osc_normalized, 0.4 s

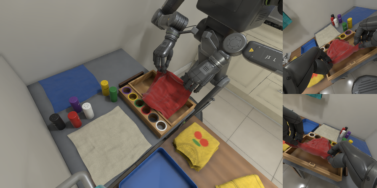R 351 43 138, 1 35 -94, 98 17 8, 0, tips 14 50 121, 23 57 125, 4 58 125, -13 52 122, -28 54 109. L 325 177 150, -5 -18 -98, -99 -10 7, 0, tips 15 -47 121, 17 -59 126, 4 -54 124, -12 -51 122, -28 -53 109. Base. Camera 755 425 608, -37 -50 -78, -86 50 8

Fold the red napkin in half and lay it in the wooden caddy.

[0.000, 0.000, 0.000, 0.000, 0.000, 0.000, 1.00, 0.000, 0.000, 0.000, 0.000, 0.000, 0.000, 0.000, 0.000, 0.000, 0.000, 0.000, 0.000, 0.000, 0.000, 0.000, 0.000, 0.000, 0.000, 0.000, 0.000, 0.000, 1.00, 0.000, 0.000, 0.000, 0.000, 0.000, 0.000, 0.000, 0.000, 0.000, 0.000, 0.000, 0.000, 0.000, 0.000, 0.000, 0.000, 0.000, 0.000]
